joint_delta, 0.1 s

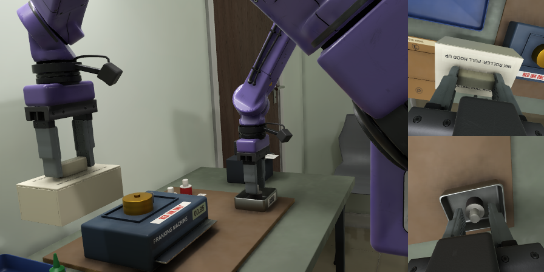R joints 144 13 -5 112 -5 -36 9, 457 -322 858, 0 0 -100, 0 -100 0, 39. L joints 141 12 29 83 -6 -80 53, 558 151 1024, 0 0 -100, 3 -100 0, 55. Torso joints 713. Base. Camera 77 563 1154, 50 -85 -17, -87 -49 -7

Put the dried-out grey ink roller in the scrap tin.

R514499499504504488503500 L501500500500500500500490 B500500500
